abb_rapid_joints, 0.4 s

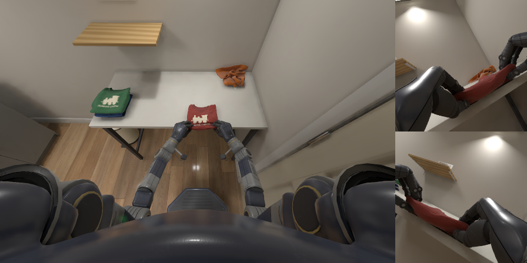R joints 18 -1 -12 63 125 -47 -125, 519 -99 27, 66 51 -55, 55 18 82, 3, tips 17 37 125, 18 57 127, 3 54 126, -12 47 122, -27 49 109. L joints 8 -1 -15 63 140 -39 -137, 518 39 27, 66 -51 -55, -54 18 -82, 4, tips 16 -34 125, 20 -54 127, 4 -52 127, -13 -47 122, -28 -49 109. Torso joints 631. Base. Head 0 60. Camera 99 0 695, 50 0 -87, 0 -100 0
T_ROB_R: MoveAbsJ [18.0,-1.2,-11.5,63.0,124.7,-47.3,-124.5], vmax, fine, tool0;
T_ROB_R: g_MoveTo 3.0;
T_ROB_R: Set_thumb [16.6,37.5,125.0];
T_ROB_R: Set_index [18.1,57.0,127.0];
T_ROB_R: Set_middle [3.0,53.9,126.4];
T_ROB_R: Set_ring [-12.4,47.5,121.9];
T_ROB_R: Set_little [-27.2,48.8,108.8];
T_ROB_L: MoveAbsJ [7.8,-1.1,-15.0,62.7,140.1,-38.8,-137.0], vmax, fine, tool0;
T_ROB_L: g_MoveTo 3.9;
T_ROB_L: Set_thumb [15.7,-34.3,124.7];
T_ROB_L: Set_index [20.0,-54.2,126.7];
T_ROB_L: Set_middle [3.7,-52.2,127.0];
T_ROB_L: Set_ring [-12.8,-47.3,122.2];
T_ROB_L: Set_little [-27.7,-48.9,109.4];
Set_torso [630.7];
Set_base [0.0,0.0,0.0];
Set_head [-0.1,59.9];

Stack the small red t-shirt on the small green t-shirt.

T_ROB_R: MoveAbsJ [17.4,-2.7,-11.0,73.8,116.5,-42.5,-113.1], vmax, fine, tool0;
T_ROB_R: g_MoveTo 0.0;
T_ROB_R: Set_thumb [18.6,68.9,111.0];
T_ROB_R: Set_index [19.6,35.7,118.6];
T_ROB_R: Set_middle [4.4,43.6,121.2];
T_ROB_R: Set_ring [-11.6,44.3,120.2];
T_ROB_R: Set_little [-27.2,48.9,108.8];
T_ROB_L: MoveAbsJ [7.4,-2.5,-14.0,73.5,129.9,-32.4,-125.0], vmax, fine, tool0;
T_ROB_L: g_MoveTo 0.0;
T_ROB_L: Set_thumb [18.9,-65.3,111.6];
T_ROB_L: Set_index [19.4,-32.6,117.6];
T_ROB_L: Set_middle [4.8,-41.0,121.5];
T_ROB_L: Set_ring [-12.6,-46.5,121.9];
T_ROB_L: Set_little [-27.0,-48.5,109.3];
Set_base [0.2,0.2,0.0];
Set_head [-0.2,59.8];
